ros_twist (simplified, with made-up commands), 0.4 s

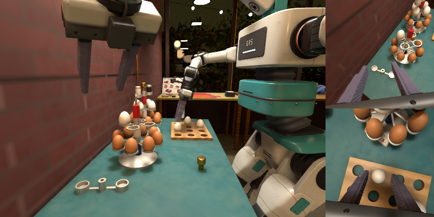R 404 -224 89, 26 1 -97, 4 -100 0, 56. L 608 347 316, 38 -60 -71, -84 -54 0, 59. Base. Camera 483 698 339, 1 -98 -21, -100 0 -1

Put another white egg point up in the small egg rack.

right_twist: {linear: {x: -0.001, y: 0.000, z: -0.016}, angular: {x: 0.00, y: 0.00, z: 0.00}}
right_gripper: {position: 0.056}
left_twist: {linear: {x: 0.000, y: 0.000, z: 0.000}, angular: {x: 0.00, y: 0.00, z: 0.00}}
left_gripper: {position: 0.059}
cmd_vel: {linear: {x: 0.000, y: 0.000}, angular: {z: 0.000}}
